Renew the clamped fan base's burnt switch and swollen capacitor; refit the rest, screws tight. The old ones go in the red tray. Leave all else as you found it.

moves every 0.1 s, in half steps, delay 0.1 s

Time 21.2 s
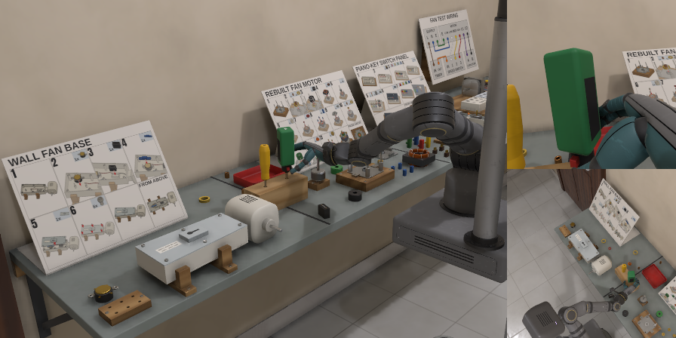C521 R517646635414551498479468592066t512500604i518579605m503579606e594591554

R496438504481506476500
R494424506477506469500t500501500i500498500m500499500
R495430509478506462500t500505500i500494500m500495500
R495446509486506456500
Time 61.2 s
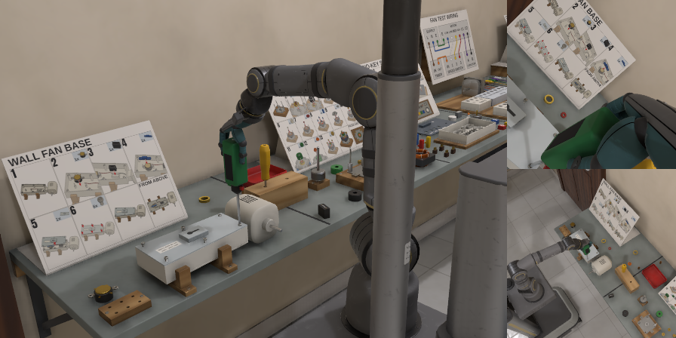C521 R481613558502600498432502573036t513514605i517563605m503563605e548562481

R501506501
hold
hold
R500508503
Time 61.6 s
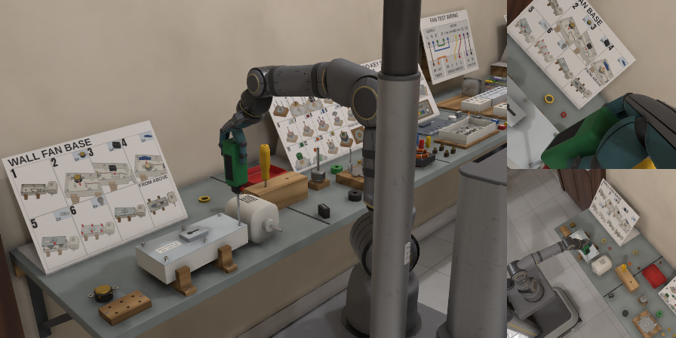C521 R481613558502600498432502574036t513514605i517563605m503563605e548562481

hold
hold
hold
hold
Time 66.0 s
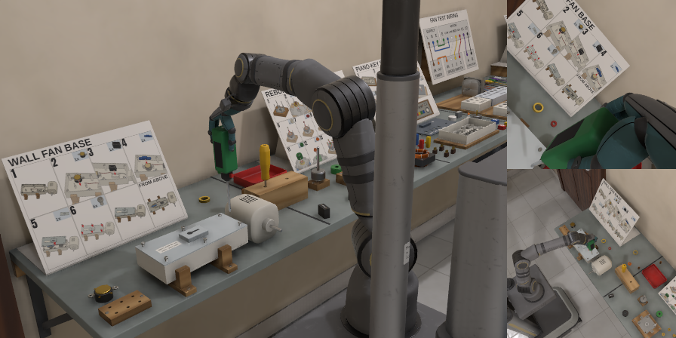C521 R472607568502600498432503574036t512514604i518563605m503563606e526567484

R478522529
R490518513
hold
R500502503
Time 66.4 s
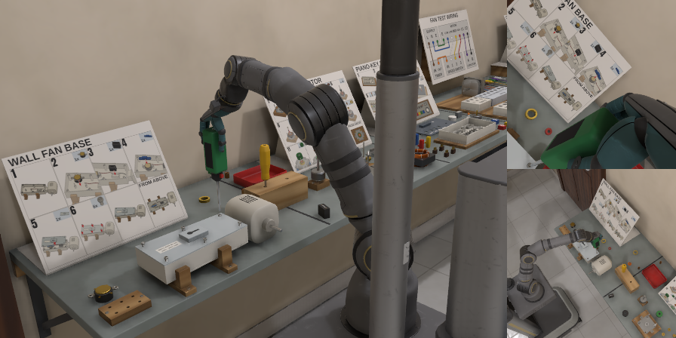C521 R468611573502600497432503574036t512514604i518563605m503563606e522569487

R501500501
hold
hold
R500502500
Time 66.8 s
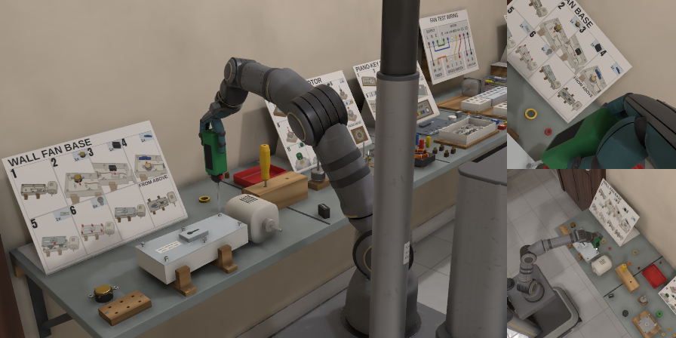C521 R468611573501600497432503574036t512514604i518563605m503563606e522569487

R500508497
R500514497
R500514497
R500514500
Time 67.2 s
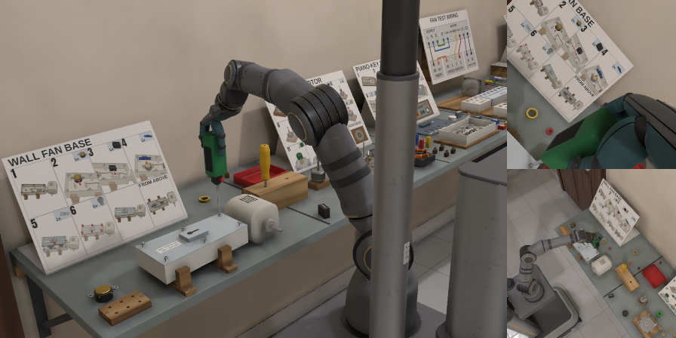C521 R468613573501600498432502574036t512514604i518563605m503563606e522569487

R500514500
R500514500500500500500
R501512501
R500510503
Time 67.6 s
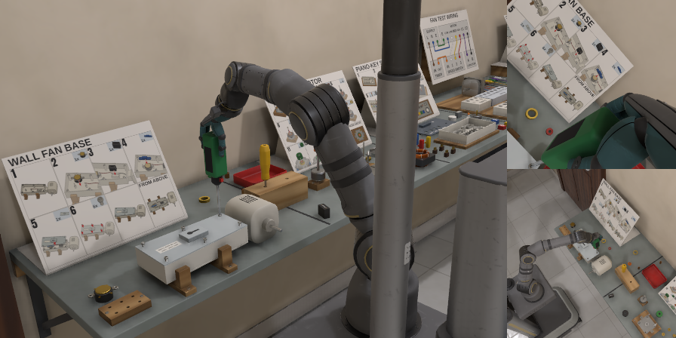C521 R468613573501600498432502574036t512514604i518563605m503563605e522569486

R500508503
hold
R499510501
hold
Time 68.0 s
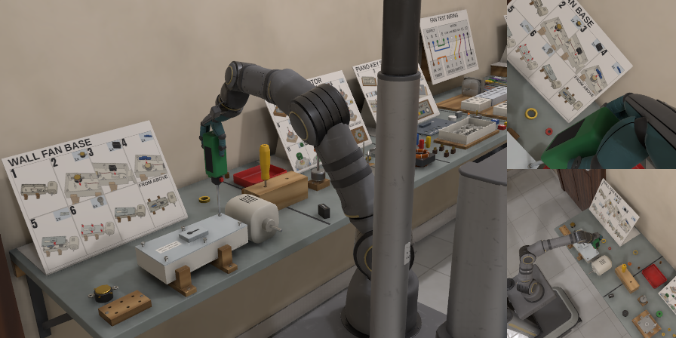C521 R468613573501600498432502574036t512514604i518563605m503563605e522569486

R499510501
R499508501
hold
hold
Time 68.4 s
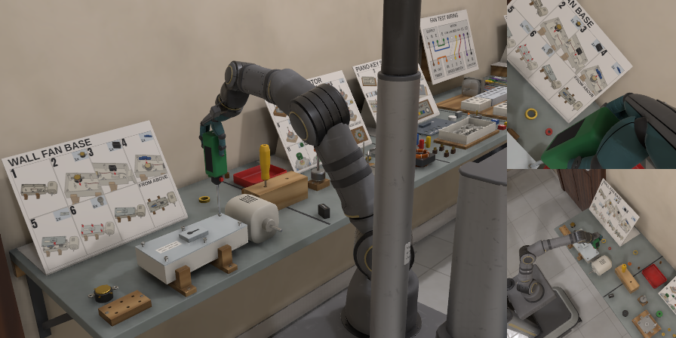C521 R468612573501600498432502574036t512514604i518563605m503563605e522569486

hold
hold
hold
R500508500
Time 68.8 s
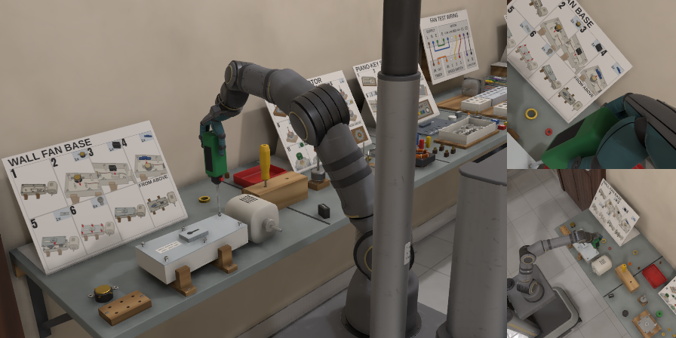C521 R468612573501600498432502574036t512514604i518563605m503563605e522569486

hold
hold
hold
R500510503
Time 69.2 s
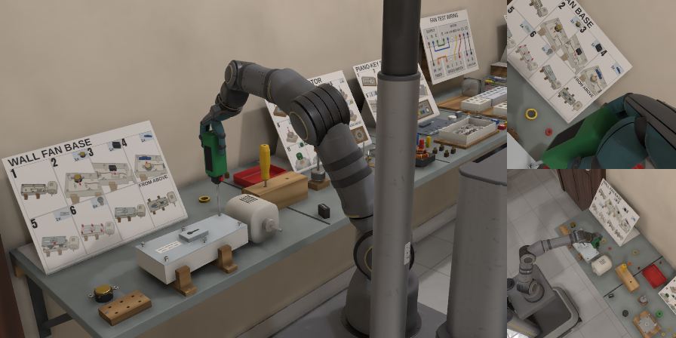C521 R468612573501600498432502574036t512514604i518563605m503563605e522569486

hold
R500508503
hold
hold
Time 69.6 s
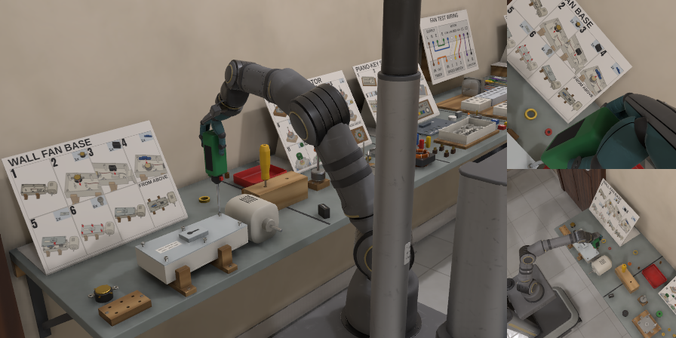C521 R468612573501600498432502574036t512514604i518563605m503563605e522569486

hold
hold
hold
hold
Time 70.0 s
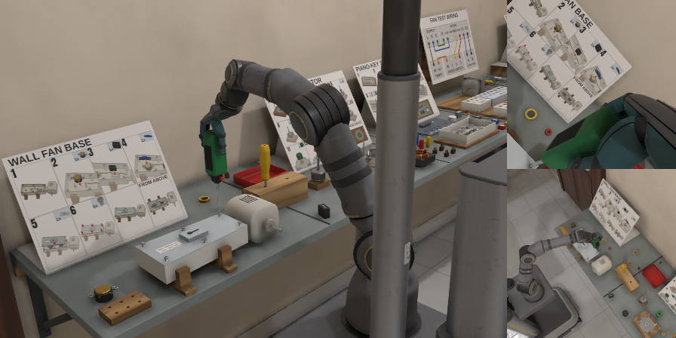C521 R468612573501600498432502574036t512514604i518563605m503563605e522569486

hold
R499510501
hold
hold
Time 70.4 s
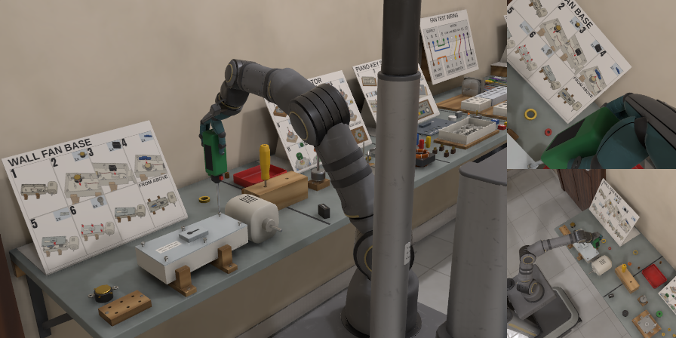C521 R468612573501600498432502574036t512514604i518563605m503563605e522569487

hold
hold
R500510500
hold
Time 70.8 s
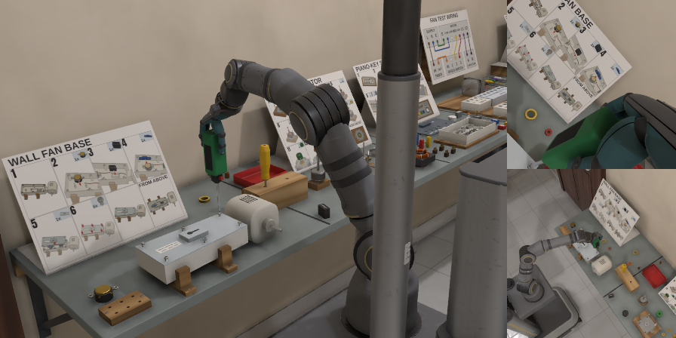C521 R468612573501600498432502574036t512514604i518563605m503563605e522569487

R501508501
hold
hold
hold
